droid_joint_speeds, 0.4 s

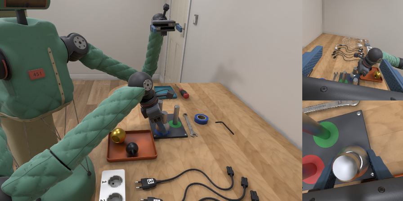R joints 65 23 -61 111 -124 93 37, 751 74 32, 36 27 -89, 60 -80 0, 55. L joints 33 48 14 130 -86 66 -6, 615 341 363, 62 -78 -7, -78 -62 -7, 110. Torso joints 470. Camera 1006 -511 481, -42 78 -46, 87 49 5

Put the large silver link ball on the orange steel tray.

[0.08, -0.02, 0.05, 0.00, 0.08, 0.08, 0.02, 0.59, 0.00, 0.00, 0.00, 0.00, 0.00, 0.00, 0.00, 0.00, 0.000]
